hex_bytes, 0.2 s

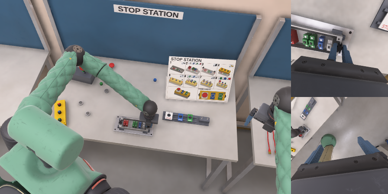R 442 875 424, 0 100 0, 80 0 -59, 110. L 44 1485 754, 0 100 0, 99 0 -14, 17. Base. Camera 1525, 1 84 54, 100 -2 0

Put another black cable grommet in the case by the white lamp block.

7FC8007FE8008008000007FF804855800800800EB8800800800
